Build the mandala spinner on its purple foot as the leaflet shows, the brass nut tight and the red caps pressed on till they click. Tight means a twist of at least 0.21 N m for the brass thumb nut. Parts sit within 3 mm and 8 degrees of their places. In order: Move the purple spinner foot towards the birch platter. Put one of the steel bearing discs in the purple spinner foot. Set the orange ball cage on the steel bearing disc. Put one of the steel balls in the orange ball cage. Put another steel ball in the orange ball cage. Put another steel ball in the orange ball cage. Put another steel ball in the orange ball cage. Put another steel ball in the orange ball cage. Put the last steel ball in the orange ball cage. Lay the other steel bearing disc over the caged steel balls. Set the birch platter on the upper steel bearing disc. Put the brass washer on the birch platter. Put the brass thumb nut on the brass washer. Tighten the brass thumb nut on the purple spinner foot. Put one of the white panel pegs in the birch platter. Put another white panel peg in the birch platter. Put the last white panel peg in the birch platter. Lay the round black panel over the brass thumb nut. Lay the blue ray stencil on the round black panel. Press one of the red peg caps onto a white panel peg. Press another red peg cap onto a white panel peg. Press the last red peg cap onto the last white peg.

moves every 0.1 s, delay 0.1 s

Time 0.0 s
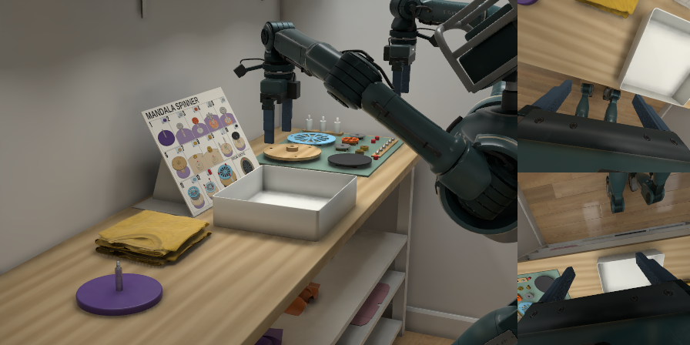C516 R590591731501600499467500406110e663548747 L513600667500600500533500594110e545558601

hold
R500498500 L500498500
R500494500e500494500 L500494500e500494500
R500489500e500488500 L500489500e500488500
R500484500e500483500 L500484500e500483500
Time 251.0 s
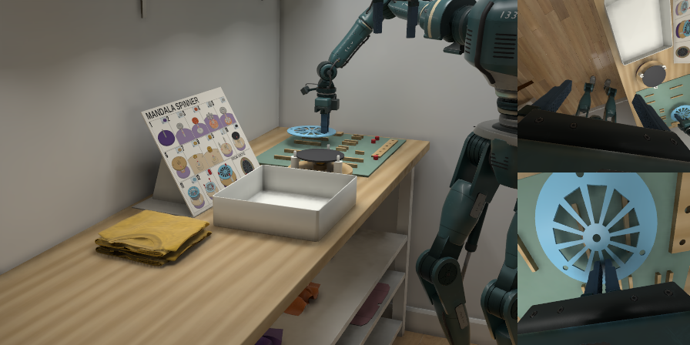C516 R560656911500600499535501594007e609545915 L584551727500600500447500585110e656509710

R498484453500491500500
R497487450500491500500
R497489449500492500500
R497490449500492500500
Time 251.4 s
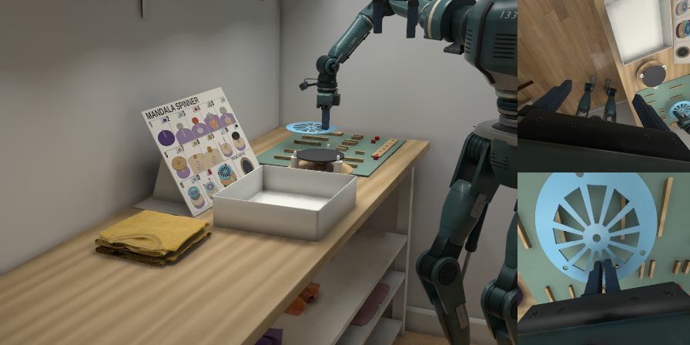C516 R559650894500600500524500597007e609542915 L584551727500600500447500585110e656509710

R497490449500491500500
R498490450500491500500
R497490449499492500500
R497490449499492500500
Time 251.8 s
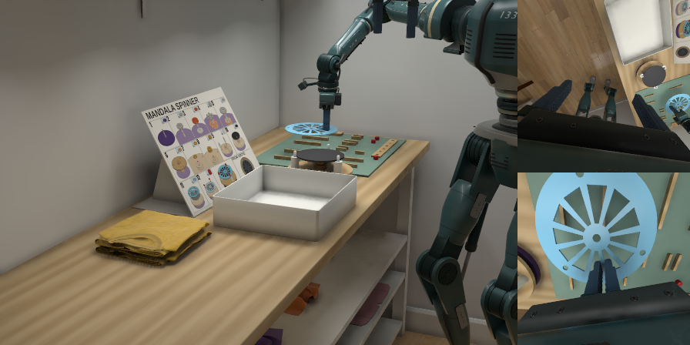C516 R558645870500600500510500600007e605548914 L584551727500600500447500585110e656509710

R497490449500491500500
R498490450500491500500
R498491449500491500500e478531480
R498493449500492500500
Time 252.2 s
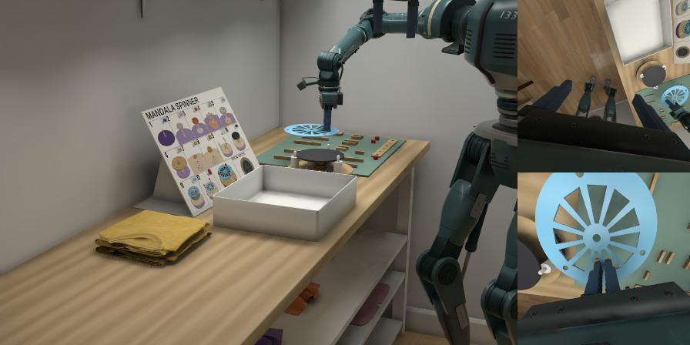C516 R557640848500600500497500600007e598561909 L584551727500600500447500585110e656509710

R497494451500492500500
R498499461500493500500
R499502473500495500500
R500503486
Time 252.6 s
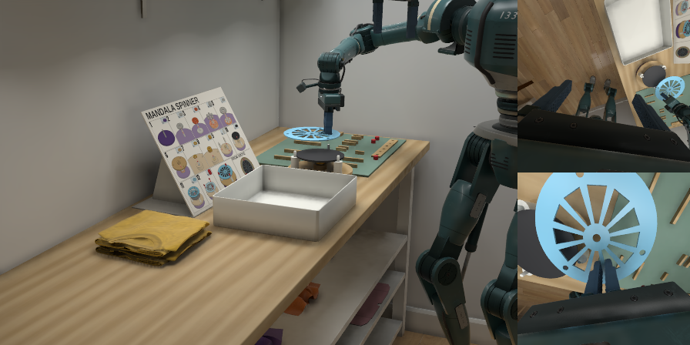C516 R556639829500600500486500599007e588573898 L584551727500600500447500585110e656509710

hold
hold
hold
R502500489
R504500477
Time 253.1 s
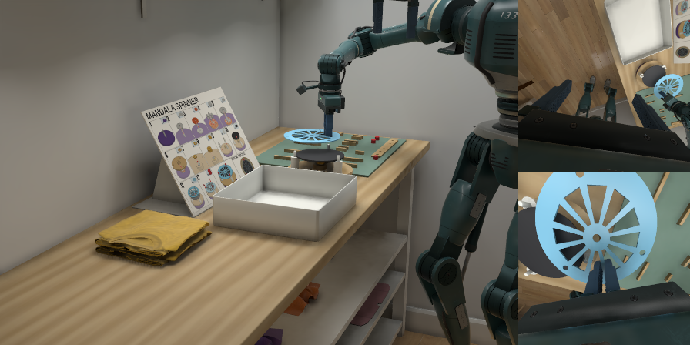C516 R556639827500600500485500599007e587575895 L584551727500600500447500585110e656509710

R505501470500499500500
R506501468
R506501468
R506501468500499500500
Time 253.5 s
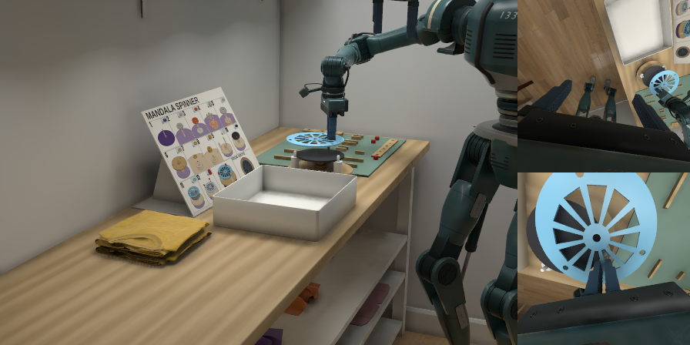C516 R557640818500600500484500599007e583581887 L584551727500600500447500585110e656509710

R506501471
R505501476
R502500486
R501500495
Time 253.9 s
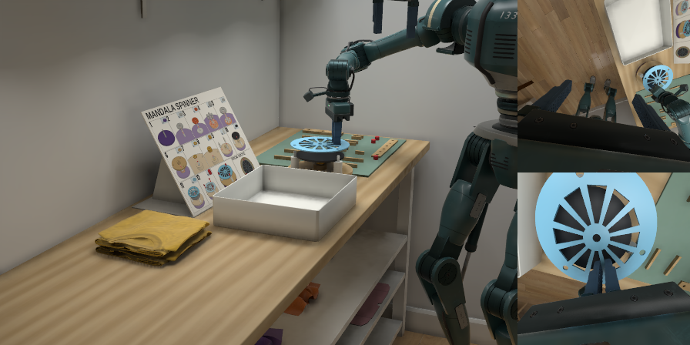C516 R560640805500600500483500599007e579585877 L584551727500600500447500585110e656509710

hold
hold
R500501500
R500503500
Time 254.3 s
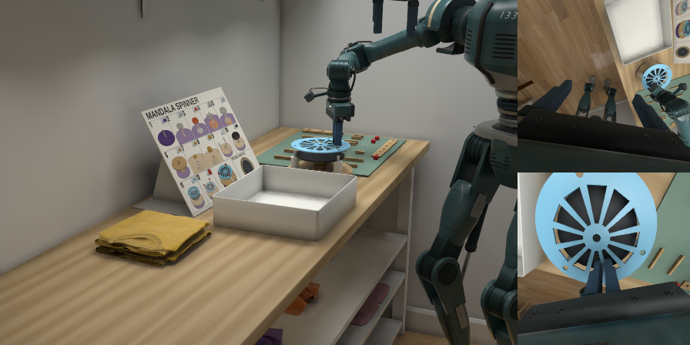C516 R560640803500600500483500599007e579586876 L584551727500600500447500585110e656509710

R500506501
R500509501
R499510500
R499509500
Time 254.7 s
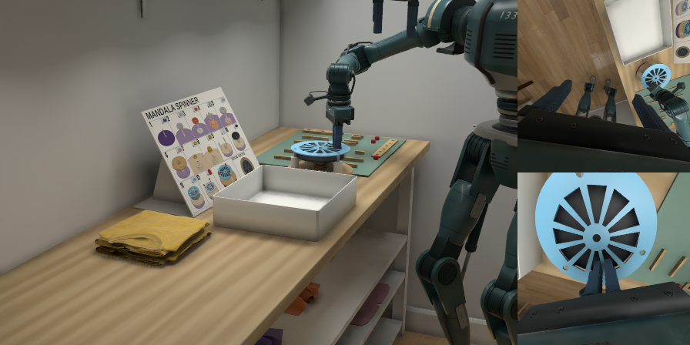C516 R560643803500600500483500599007e579586876 L584551727500600500447500585110e656509710

R500507500
R501508500
hold
R500503500
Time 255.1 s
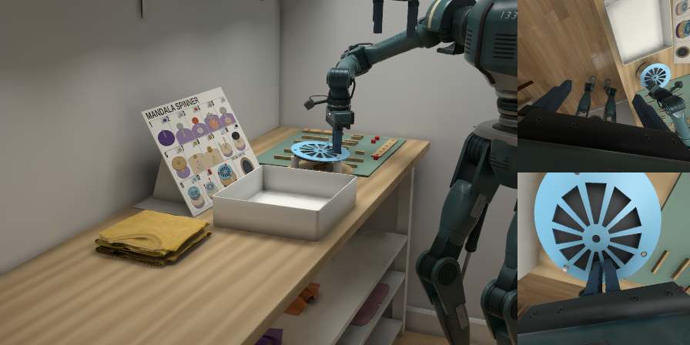C516 R561646803500600500483500599007e580588875 L584551727500600500447500585110e656509710

hold
hold
R499495500
R499487501
R499482504
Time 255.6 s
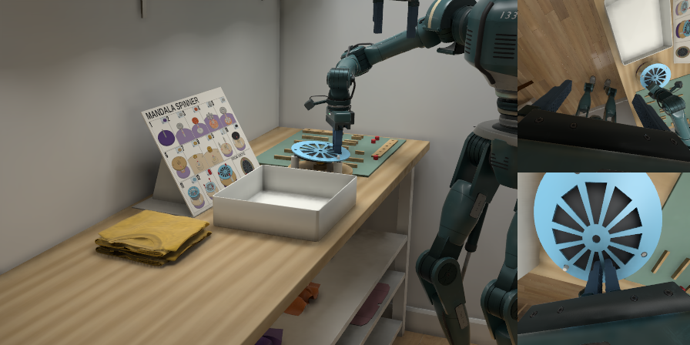C516 R561646803500600500483500599007e580587875 L584551727500600500447500585110e656509710

R498484510
R495491523
R493496536
R493499543
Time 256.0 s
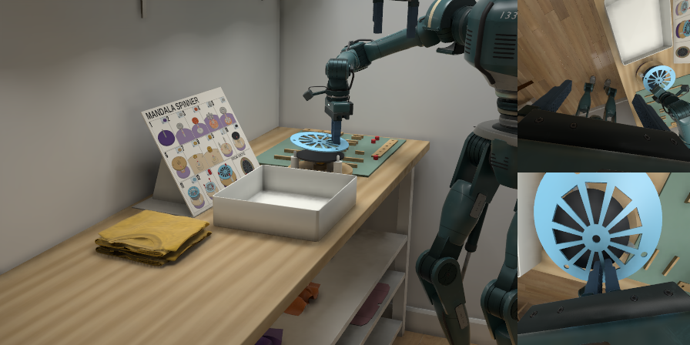C516 R559639808500600500483500599007e580584880 L584551727500600500447500585110e656509710

R493500542
R493500534
R495500523
R498500512
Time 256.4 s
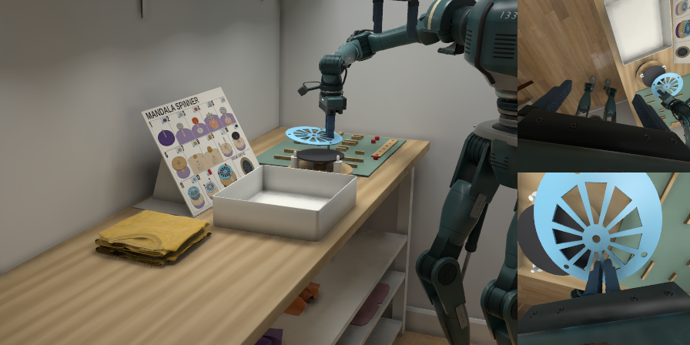C516 R556639824500600500483500599007e586577893 L584551727500600500447500585110e656509710

hold
hold
hold
R502500489499499499500
